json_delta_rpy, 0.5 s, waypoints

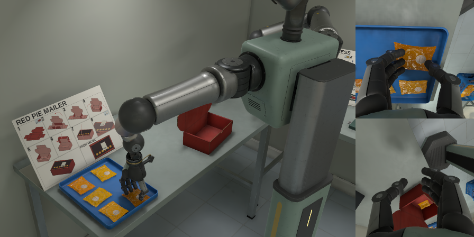R 419 -255 134, -13 10 -99, -97 21 15, 30, tips 0 -25 145, 23 23 147, 0 23 146, -23 23 147. L 269 486 30, 0 0 -100, -99 -15 0, 42, tips 0 31 145, 23 -29 147, 0 -29 147, -23 -29 147. Base. Camera -718 1028 1051, 69 -51 -52, -58 -81 2

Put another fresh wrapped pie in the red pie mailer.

{"right": {"position": {"x": -1.0, "y": -0.6, "z": 0.3}, "thumb": {"thumb_x": 0.0, "thumb_y": -0.6, "thumb_z": 0.1}, "middle": {"middle_x": 0.0, "middle_y": 0.2, "middle_z": 0.4}, "ring": {"ring_x": 0.0, "ring_y": -0.5, "ring_z": -0.4}}, "left": {"position": {"x": -0.9, "y": -0.1, "z": -11.8}, "rotation": {"roll": 0.0, "pitch": -0.2, "yaw": 0.0}, "grip": 0.34, "thumb": {"thumb_x": 0.0, "thumb_y": 0.0, "thumb_z": -0.1}, "index": {"index_x": 0.0, "index_y": 0.4, "index_z": 0.6}, "middle": {"middle_x": 0.0, "middle_y": -0.1, "middle_z": -0.1}, "ring": {"ring_x": 0.0, "ring_y": -0.3, "ring_z": 0.1}}, "base": {"forward": 0.1, "left": 0.0, "turn_left": 0.0}}
